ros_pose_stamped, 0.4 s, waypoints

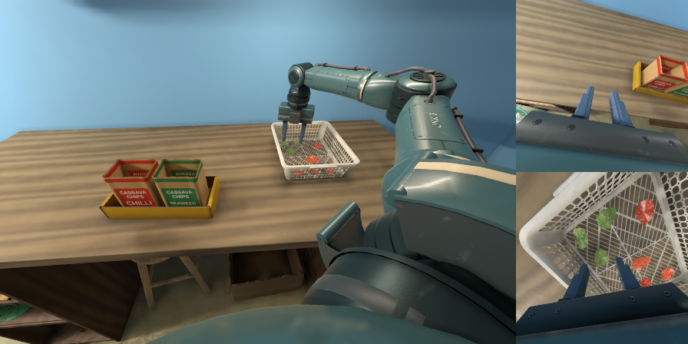R 464 -550 59, 0 1 -100, -84 -54 -1, 48. L 582 208 177, 56 -46 -69, -63 -77 0, 30. Base. Head -41 40. Camera 93 -56 410, 57 -51 -64, -66 -75 0
right_pose: {position: {x: 0.4640, y: -0.5496, z: 0.0591}, orientation: {x: -0.878, y: 0.479, z: 0.001, w: 0.005}}
right_gripper: {position: 0.0483}
left_pose: {position: {x: 0.5824, y: 0.2075, z: 0.1767}, orientation: {x: 0.866, y: -0.309, z: 0.370, w: 0.135}}
left_gripper: {position: 0.0297}
base: {forward: 0.0000, left: 0.0000, turn_left: 0.000}
head: {pan: -0.723, tilt: 0.699}

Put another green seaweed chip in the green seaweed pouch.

right_pose: {position: {x: 0.4656, y: -0.5499, z: 0.0163}, orientation: {x: -0.878, y: 0.479, z: 0.001, w: 0.004}}
right_gripper: {position: 0.0438}
left_pose: {position: {x: 0.5822, y: 0.2076, z: 0.1769}, orientation: {x: 0.866, y: -0.309, z: 0.370, w: 0.134}}
base: {forward: -0.0001, left: 0.0000, turn_left: 0.000}
head: {pan: -0.722, tilt: 0.699}
